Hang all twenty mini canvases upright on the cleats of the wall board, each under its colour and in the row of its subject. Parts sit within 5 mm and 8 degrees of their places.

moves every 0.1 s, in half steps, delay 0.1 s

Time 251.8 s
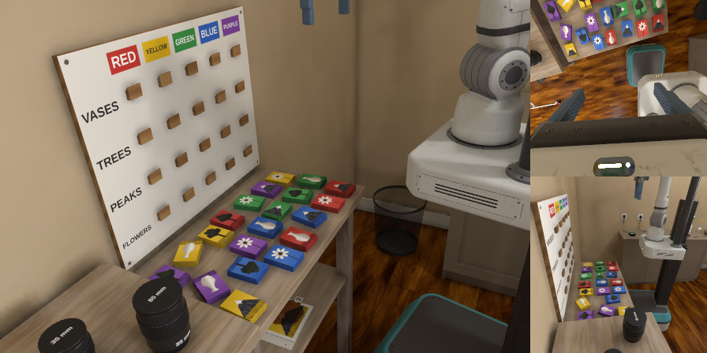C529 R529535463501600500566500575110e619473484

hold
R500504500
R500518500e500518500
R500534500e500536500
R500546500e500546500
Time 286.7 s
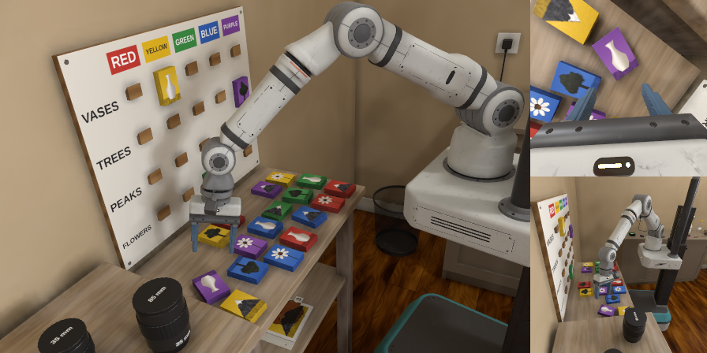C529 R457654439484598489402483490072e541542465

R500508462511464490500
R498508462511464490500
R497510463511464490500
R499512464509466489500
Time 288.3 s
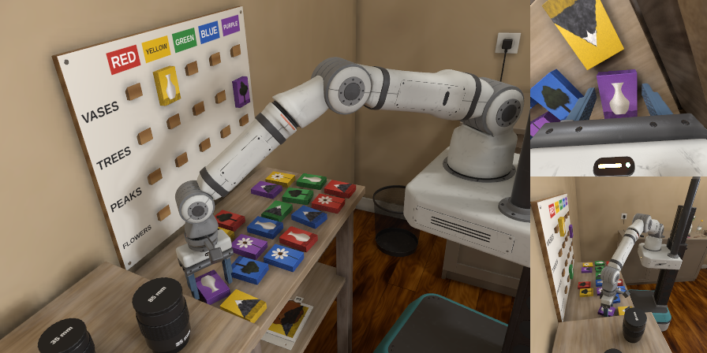C529 R457670425501600500416501446072e533566453

R500504500
hold
hold
hold
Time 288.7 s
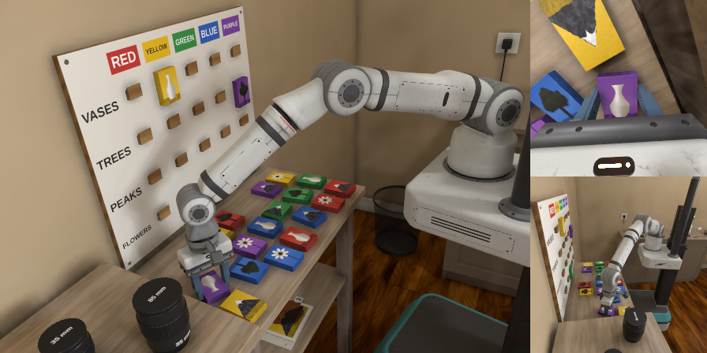C529 R457671426501600500416501446056e532567453

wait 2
R500468500
R501438503499502502500
R504426520497514507500
R509434539495528511500
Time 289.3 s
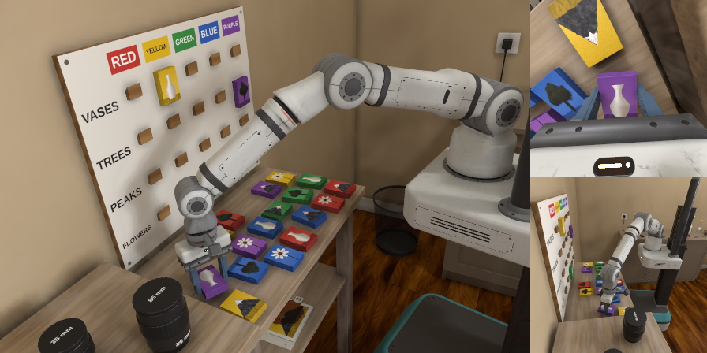C529 R457665426500600500416500446055e534562454

R509440552492534514500
R512444556492534514500
R511448558492534514500
R509452557492534514500
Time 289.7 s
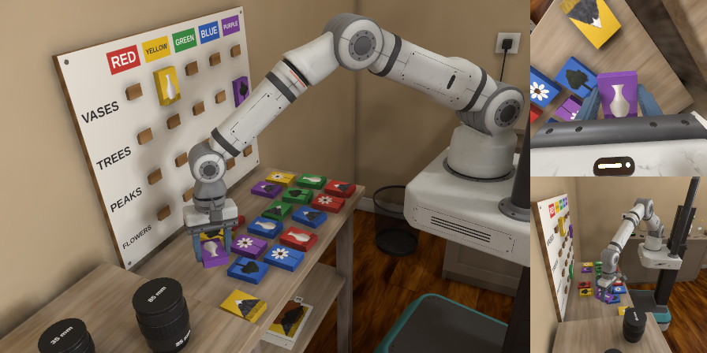C529 R459652436490599496406490467055e540544461

R511454558492534514500
R511454558492534514500
R511454558491534516500
R509454557491532516500
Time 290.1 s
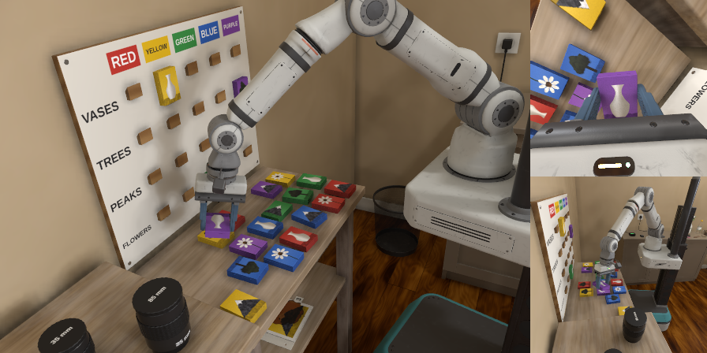C529 R461643446480598493403479489055e548531469

R509454557491532516500
R509456557491532516500
R509456557490532517500
R509456557488532517500
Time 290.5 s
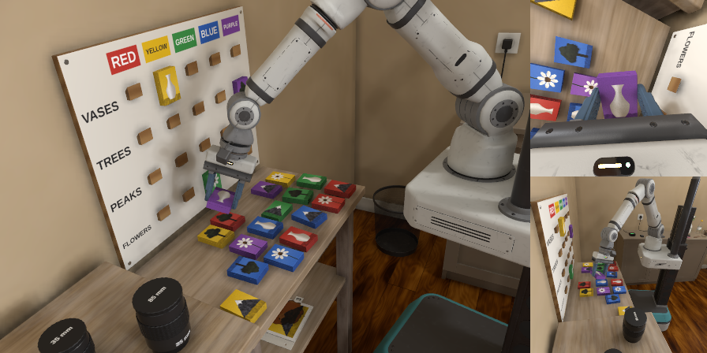C529 R463633460465594493407467518055e556521475

R510456555487532518500
R509458557489530519500
R509458557489530519500
R509458557487530518500
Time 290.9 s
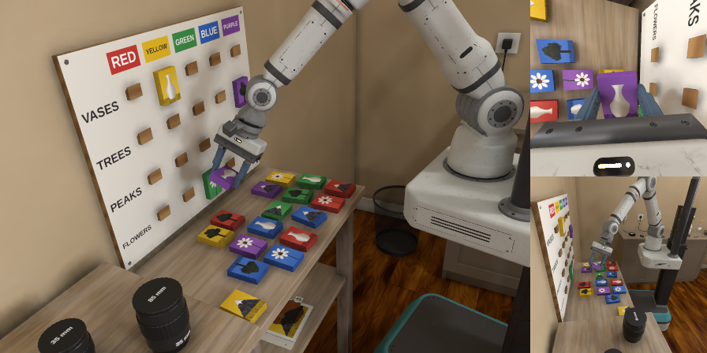C529 R465623472451587495420458542055e565513481

R509456557487530518500
R510458560487530518500
R510458560486530520500
R508458559488528521500
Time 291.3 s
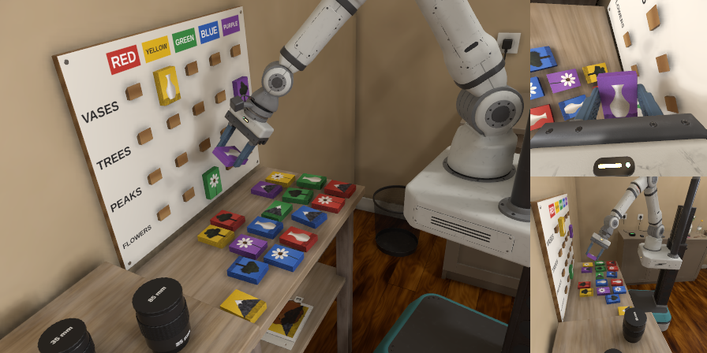C529 R467614485439579499438453562055e574508485

R508456559487528523500
R509458561487528523500
R511458562486528522500
R511456562486526522500
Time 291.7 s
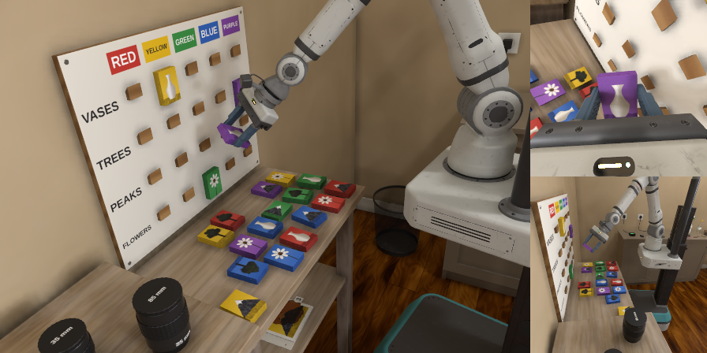C529 R469606495429570505458451576055e581504488

R510456560487526525500
R509456561487526525500
R511458562487526525500
R511456562488524525500
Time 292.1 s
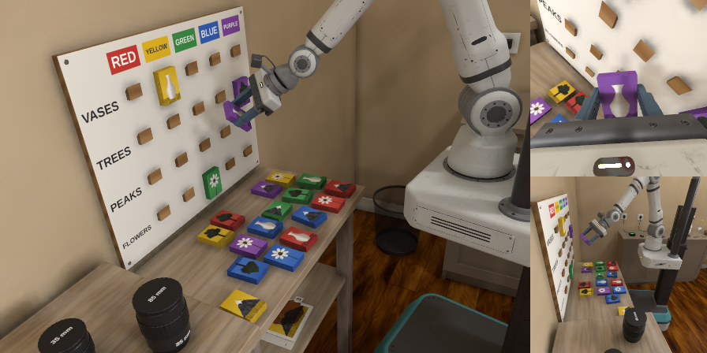C529 R471596510419556515485455588055e588501491

R511456562488524525500
R511454562486524526500
R511454562485524528500
R513456563487522529500
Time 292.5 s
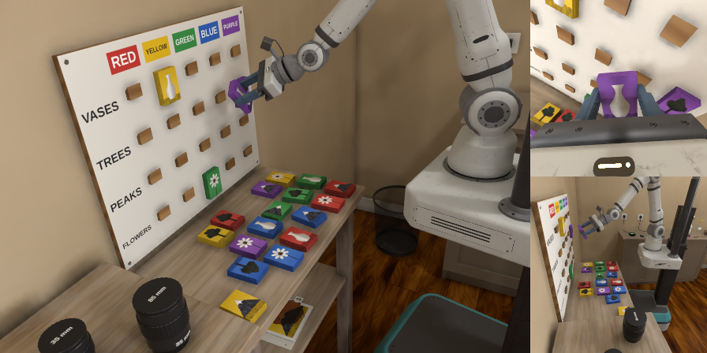C529 R473588522413544524506462592055e592500493

R510456564489520530500
R510454564489520530500
R512454565489520530500
R512452565489520530500
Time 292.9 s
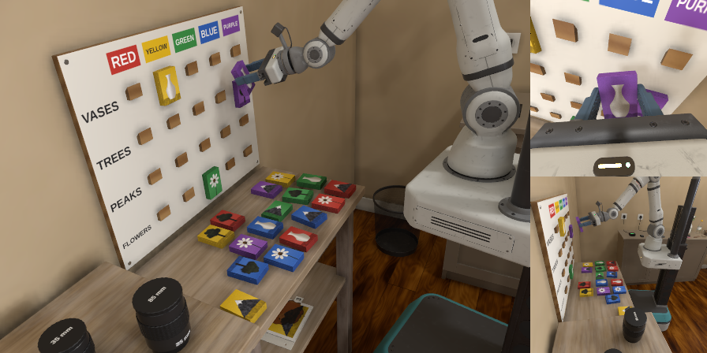C529 R475578535410527534528475593055e594500495

R510454566490518533500
R508456565491516533500
R504464554492514527500
R503474541495510520500
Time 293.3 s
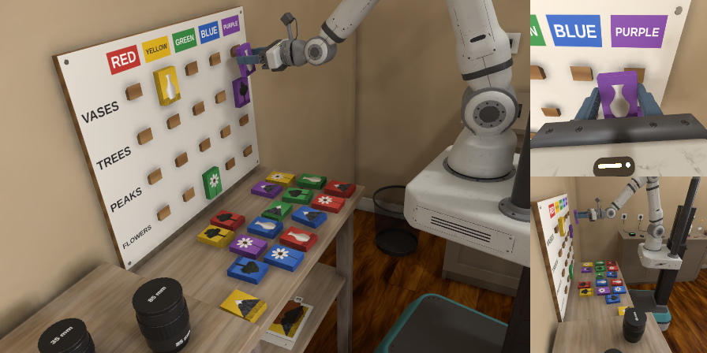C529 R478567551412508546546493589055e593500498

R502484521497504512500
hold
R500498500
hold
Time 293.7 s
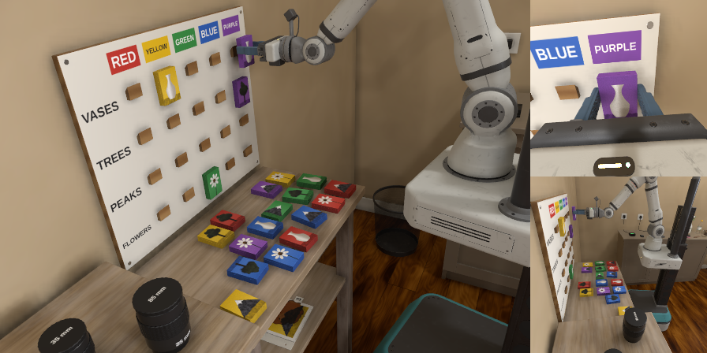C529 R478564557413501550550501587055e592501499

R497500501
R485500509
R470500517
R469504519500502500500
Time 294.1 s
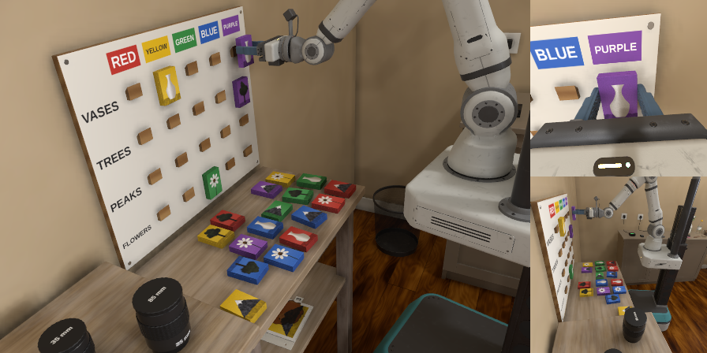C529 R477563557413501550550501587055e591501500

R476506513
R486514507
R494524504
R497520501
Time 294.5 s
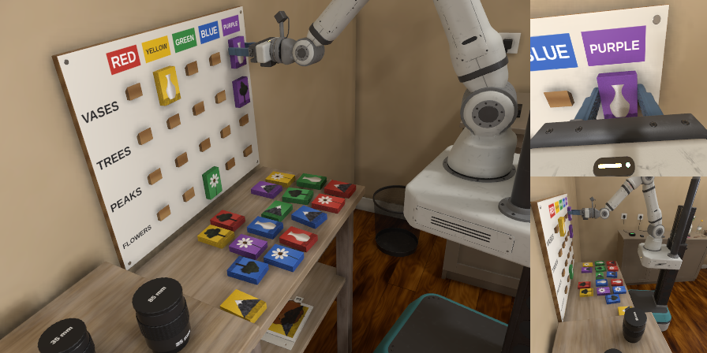C529 R472565560414501551551501586055e586503502

R500506500
hold
hold
R501500498500500500517
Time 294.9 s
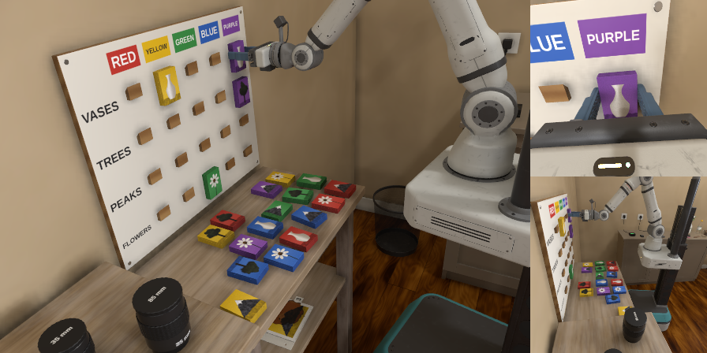C529 R471568561414501551551501586055e584504503

hold
hold
hold
hold
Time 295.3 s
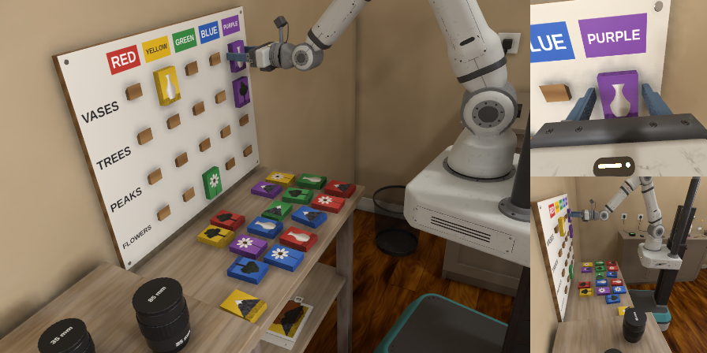C529 R471568561414501551551501586072e584504503

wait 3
R524500487494500489500
R545506470486498478500
R546520448478494475500
R526544437475492473500
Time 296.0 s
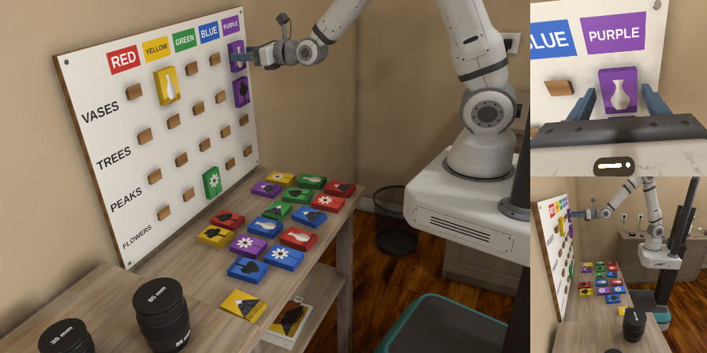C529 R476568558414510550550501586072e591501500

R508560433473490472500
R500562432472490474500
R498564431472490474500
R494566431473490472500
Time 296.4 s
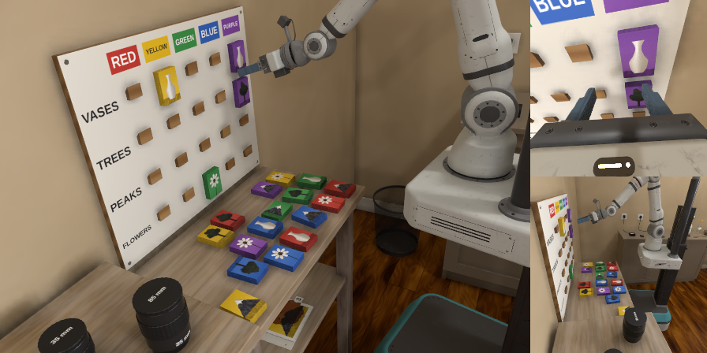C529 R479579544415535540545509589072e596499495

R494566431476492471500
R494566431476492471500
R492566430477492470500
R493566433477492470500
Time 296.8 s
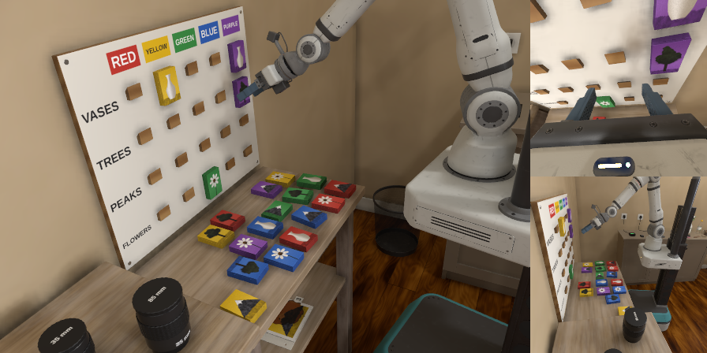C529 R478592531421555528543516589072e593500494

R492564430477492470500
R493566429479494469500
R493566429482494468500
R492564430483496466500
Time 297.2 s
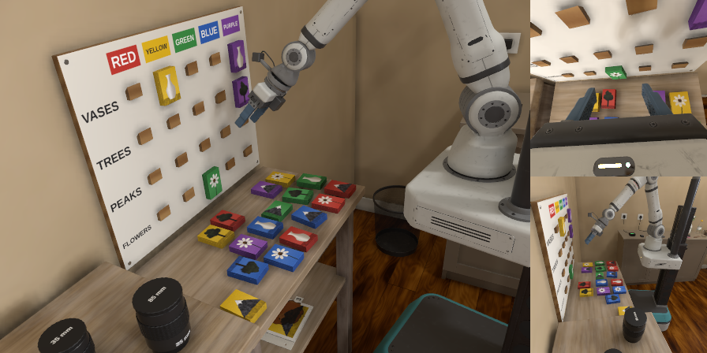C529 R477608514437577511542522588072e584503493

R494564431483496466500
R494566431483496466500
R494566431485496465500
R494566431488496464500
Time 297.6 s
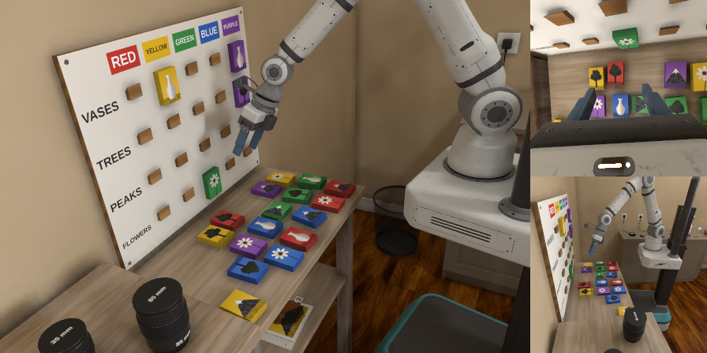C529 R476622500458591499545521587072e571509492

R494568431488496464500
R494568431491498463500
R491568432492498464500
R492570430492498464500
